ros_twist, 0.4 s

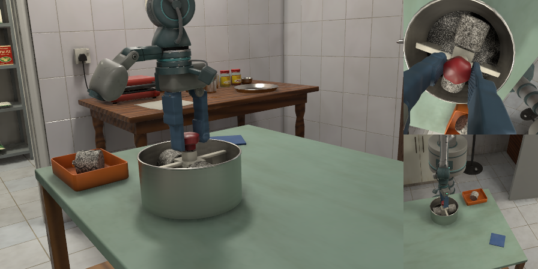R 646 87 898, 1 0 -100, -85 -53 -1, 42. Camera 577 -661 1101, 14 96 -24, 99 -16 -5

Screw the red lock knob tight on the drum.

twist: {linear: {x: -0.003, y: 0.018, z: -0.001}, angular: {x: 0.01, y: 0.01, z: -0.81}}
gripper: {position: 0.025}
